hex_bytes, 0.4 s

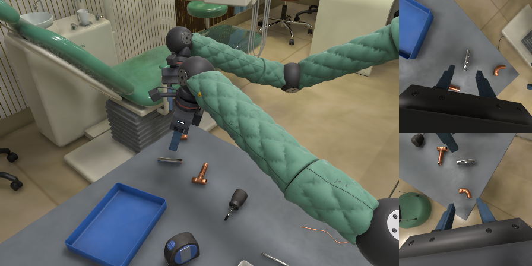R -75 582 890, -1 81 -59, -100 -1 0, 50. L -77 570 710, -29 95 5, 17 0 99, 50. Camera 663, -1 61 79, 100 2 0

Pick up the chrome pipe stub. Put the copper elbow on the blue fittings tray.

82D87A87D8697CE7BF8B884785488C80878E7EF8B8
